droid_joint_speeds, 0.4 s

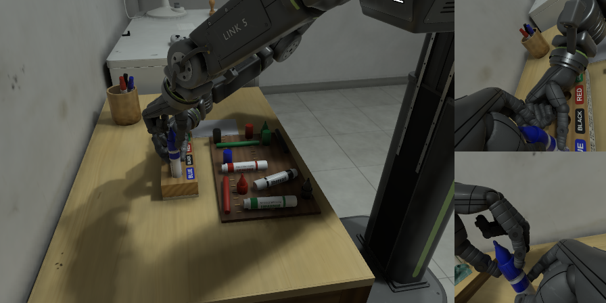R joints 37 5 -50 53 111 -26 -10, 576 117 827, -16 93 -34, 98 18 2, 7, tips 13 26 104, 13 53 105, 6 38 53, -9 36 47, -18 35 43. L joints 96 35 -128 88 98 -19 -1, 575 121 870, 0 1 -100, -65 76 0, 15, tips 13 -26 104, 20 -53 105, 5 -53 105, -8 -33 49, -18 -33 44. Torso joints 737. Base. Camera 555 682 1195, -13 -83 -54, -99 16 -1

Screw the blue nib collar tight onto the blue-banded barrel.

[0.01, 0.02, -0.02, 0.03, -0.01, 0.01, 0.03, 1.00, 0.003, 0.002, 0.000, 0.000, 0.000, 0.000, 0.000, 0.000, 0.000, 0.000, 0.000, 0.000, 0.000, 0.000, 0.000, -0.61, -0.08, 1.03, -0.67, 0.73, -1.26, -2.67, 1.00, 0.000, 0.000, 0.000, 0.000, 0.000, 0.000, 0.000, 0.000, 0.000, -0.001, -0.001, -0.002, 0.000, 0.000, 0.000, -0.005, 0.000, 0.000, 0.000]
